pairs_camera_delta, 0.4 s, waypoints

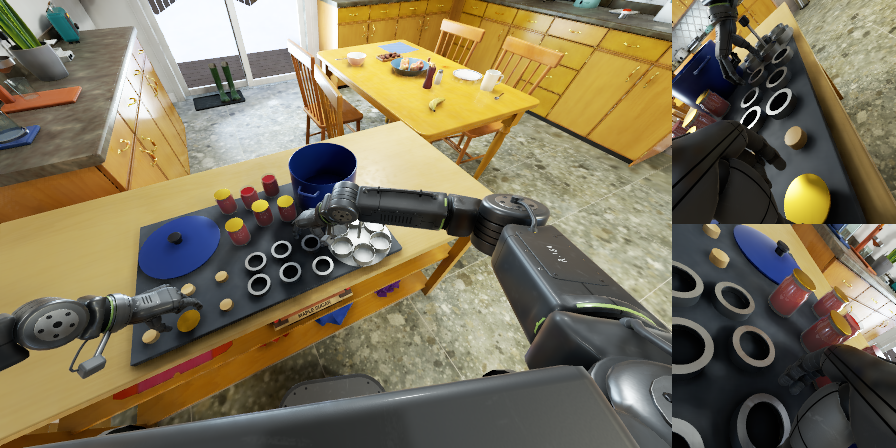R -73 41 645, 0 62 79, -91 -32 26, 66, tips 13 0 105, 20 78 106, 5 79 105, -8 33 56, -18 33 50. L -337 205 509, 1 61 79, -74 54 -40, 37, tips 13 -5 105, 13 -73 105, 5 -37 62, -8 -34 55, -18 -33 50. Base. Camera 583, 0 -62 -78

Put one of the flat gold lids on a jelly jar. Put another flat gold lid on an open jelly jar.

R: position x=+0 y=+0 z=+0 grip=-1 thumb thumb_x=+0 thumb_y=+0 thumb_z=+0 index index_x=+0 index_y=+0 index_z=+0 middle middle_x=+0 middle_y=+1 middle_z=+0 ring ring_x=+0 ring_y=+0 ring_z=+0 little little_x=+0 little_y=+0 little_z=+0 | L: position x=-1 y=+7 z=+5 rotation rx=-0.3 ry=+0.0 rz=+0.1 grip=-1 thumb thumb_x=+0 thumb_y=+0 thumb_z=+0 index index_x=+0 index_y=+0 index_z=+0 middle middle_x=+0 middle_y=+0 middle_z=+0 ring ring_x=+0 ring_y=+0 ring_z=-1 little little_x=+0 little_y=+0 little_z=+0 | base forward=+0 left=+0 turn_left=+0.0
